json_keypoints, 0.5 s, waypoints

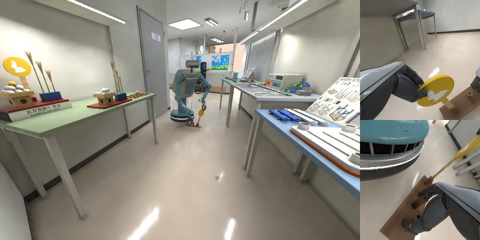R 322 -155 174, -5 -28 -96, 15 95 -29, 75, tips 15 4 125, 23 94 125, 2 95 125. L 374 147 345, -4 -47 -88, -98 17 -5, 4, tips 15 -38 124, 21 -56 125, 4 -57 125. Base. Camera 1681 -1709 1036, -66 65 -37, 70 71 -1
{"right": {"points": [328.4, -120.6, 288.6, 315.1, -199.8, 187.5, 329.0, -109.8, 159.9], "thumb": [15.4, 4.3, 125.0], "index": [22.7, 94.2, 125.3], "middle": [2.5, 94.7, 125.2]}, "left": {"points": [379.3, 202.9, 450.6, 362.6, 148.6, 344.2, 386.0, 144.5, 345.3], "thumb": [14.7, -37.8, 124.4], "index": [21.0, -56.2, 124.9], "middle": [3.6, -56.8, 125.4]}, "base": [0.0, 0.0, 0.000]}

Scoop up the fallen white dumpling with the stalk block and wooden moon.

{"right": {"points": [327.4, -124.4, 295.2, 314.4, -198.6, 193.4, 326.1, -122.8, 168.6], "thumb": [17.0, 18.2, 124.9], "index": [19.9, 79.4, 126.2], "middle": [4.7, 86.9, 125.3]}, "left": {"points": [380.9, 205.9, 453.6, 366.6, 151.4, 347.1, 386.2, 148.0, 348.1], "thumb": [15.1, -57.7, 116.5], "index": [20.1, -42.6, 119.1], "middle": [4.2, -50.1, 122.3]}}
